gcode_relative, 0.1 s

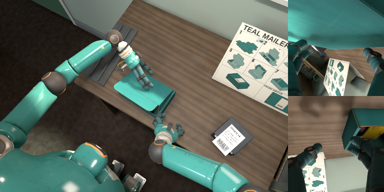R 419 -158 119, 58 12 -80, -6 99 11, 55, tips 0 -37 145, 12 36 147, -12 35 147. L 552 16 106, -16 -77 -62, 70 36 -62, 110, tips 0 64 146, 12 -63 147, -12 -63 147. Base. Camera 244 -221 1042, 23 22 -95, 50 -86 -8

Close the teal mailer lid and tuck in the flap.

T1 G91 G1 X-7.1 Y3.6 Z8.7 A-0.2 B5.1 C1.4 S55.1
T2 G91 G1 X-2.3 Y1.7 Z0.0 A0.0 B0.0 C0.5 S109.7
